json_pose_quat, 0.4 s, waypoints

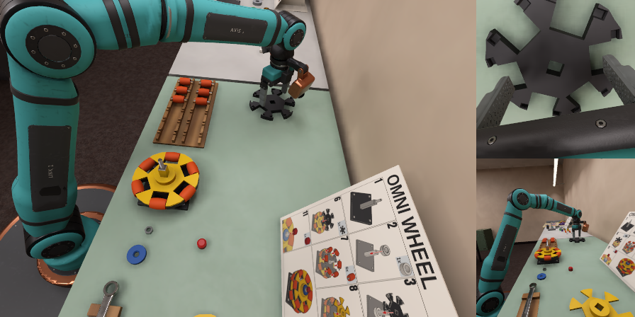R 731 436 41, 0 0 -100, 73 68 0, 104. Camera 590 -260 581, 3 60 -80, 100 2 5
{"arm": {"position": [0.731, 0.436, 0.041], "rotation": [0.002, 0.400, 0.917, -0.001], "gripper": 0.104}}

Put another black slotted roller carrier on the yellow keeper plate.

{"arm": {"position": [0.731, 0.434, 0.015], "rotation": [-0.002, 0.403, 0.915, -0.001]}}
